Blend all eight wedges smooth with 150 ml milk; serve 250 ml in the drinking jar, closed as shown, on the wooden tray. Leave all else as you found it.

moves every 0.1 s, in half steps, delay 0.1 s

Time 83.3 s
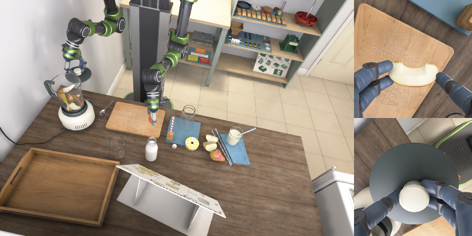C551 R389713481500600500563500577023t500479644i512518646m488520645e426688571 L490731429500600501517501402057t500539645i512465646m488466647e523690523

L355388501504530501500
L349394501504530501500
L345396503504530501500
L344398505504530499500
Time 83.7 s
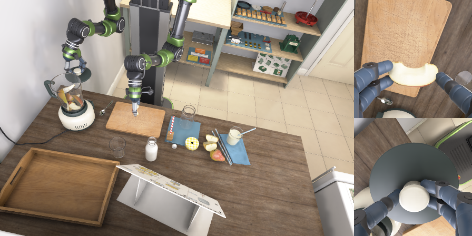C551 R389713481500600500563500577023t500479644i512518646m488520645e426688571 L471716428500600503503503400057t500539645i512465646m488466647e516688514

L342400508504530499500
L343400509502530499500
L342400512502528499500
L342400512500528500500
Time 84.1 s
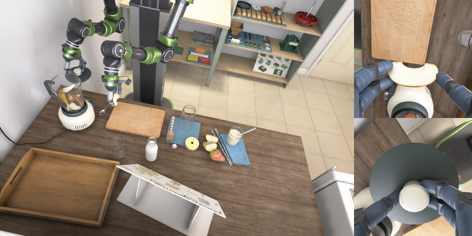C551 R389713481500600500563500577023t500479644i512518646m488520645e426688571 L443699429502600504486504401057t500539645i512465646m488466647e498680500

L342402514500526500500
L341404516499526503500
L342408518497526503500
L339422521496526506500
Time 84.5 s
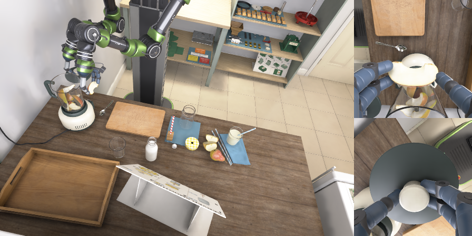C551 R388713481500600500563500577023t500479644i512518646m488520645e426688571 L418684431503600504472504404057t500539645i512465646m488466647e480669494

L345444521494524506500
L374490520494520506500
L414536514496514506500t500491499i500506499m500510498
L454562509t500497500i500502500m500504500
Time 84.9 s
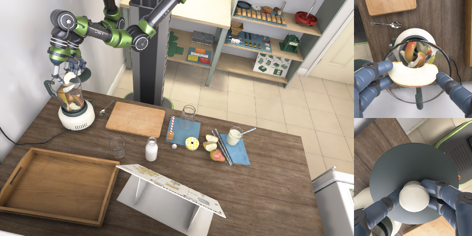C551 R388713481500600500563500577023t500479644i512518646m488520645e426687571 L396680433501600501461501408057t500539645i512465646m488466647e469659493

L482564504t500501500i500499500m500499500
L497546503t500502500i500498500m500498500
Lt500503500i500496500m500497500
Lt500507500i500492500m500491500
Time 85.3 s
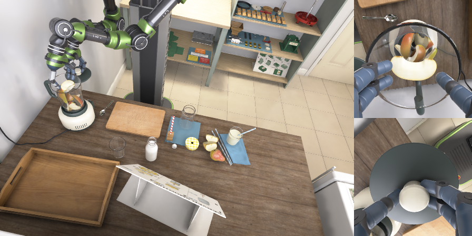C551 R389713481500600500563500577023t500479644i512518646m488520645e426688571 L394688434500600500459500409060t500541645i512463646m488464647e469661494

L501498502t500505500i500492500m500491500
L503476501
L504456499501498502500t500502500i500496500m500496499
L520442489511488513500t500507500i500492500m500492499
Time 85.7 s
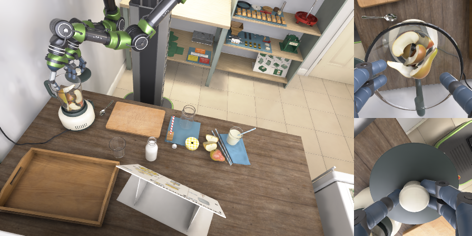C551 R388713481500600500563500577023t500479644i512518646m488520645e426688571 L394686434500600500460500409074t500546645i512455646m488455647e469660494

L537446477522476529500t500507500m500493500
L554464465533464542500
L565488460541456548500
L571508460544452551500
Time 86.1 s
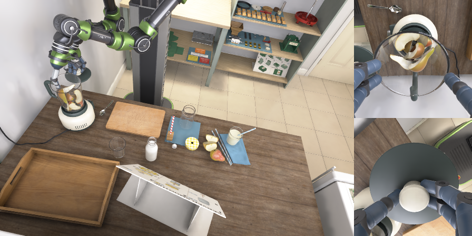C551 R388713481500600500563500577023t500479644i512518646m488520645e426688571 L399680430481597512474507404087t500553645i512449646m488448647e475662489

L572522462547452552500
L572530464547450552500
L572534468547450552500
L572536470547448552500
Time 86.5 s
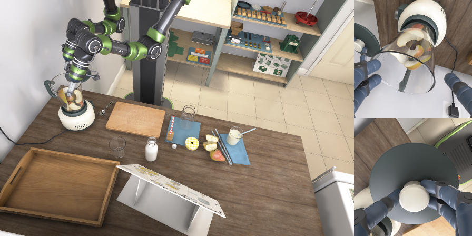C551 R388713481500600500563500577023t500479644i512518646m488520645e426687571 L409684424450583526495527404087t500553645i512448646m488448647e489670486

L573540472546448550500
L572540474546446550500
L572542474547446548500
L570542477547446548500
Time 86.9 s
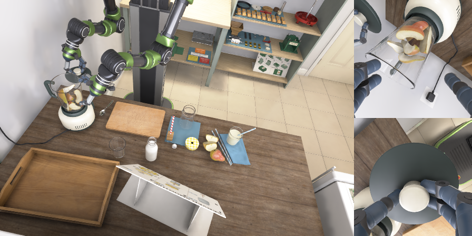C551 R389713481500600500563500577023t500479644i512518646m488520645e426687571 L419690420423559525511551414087t500553645i512448646m488448647e502677490

L571542479549446547500
L570542481549446547500
L570540483549446547500
L568542484549446545500
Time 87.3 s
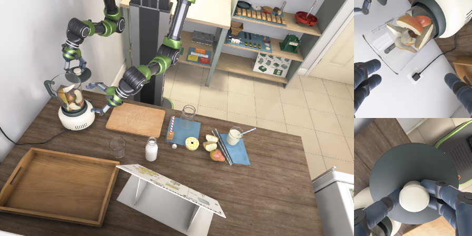C551 R389713481500600500563500577023t500479644i512518646m488520645e426687571 L428695416408535515517572432087t500553645i512448646m488448647e510682496

L568542484549446545500
L568542484549446545500
L567542486549446545500
L567542486550446544500
